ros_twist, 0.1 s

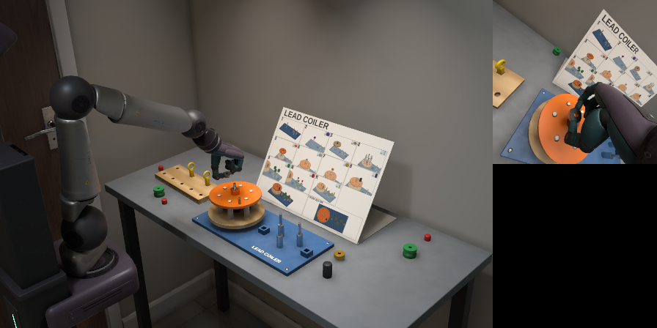R 507 -35 944, 0 0 -100, 100 -8 0, 13, tips 17 27 106, 18 66 107, 6 44 64, -10 41 58, -22 41 52. Base. Camera -463 -1225 1733, 59 68 -44, 74 -68 -5

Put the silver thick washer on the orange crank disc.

twist: {linear: {x: 0.003, y: -0.019, z: -0.049}, angular: {x: 0.01, y: 0.02, z: 0.11}}
gripper: {position: 0.000}
thumb: {thumb_x: 0.000, thumb_y: 0.000, thumb_z: 0.000}
index: {index_x: 0.000, index_y: 0.000, index_z: 0.000}
middle: {middle_x: 0.000, middle_y: 0.000, middle_z: 0.000}
ring: {ring_x: 0.000, ring_y: 0.000, ring_z: 0.000}
little: {little_x: 0.000, little_y: 0.000, little_z: 0.000}
cmd_vel: {linear: {x: 0.000, y: 0.000}, angular: {z: 0.00}}
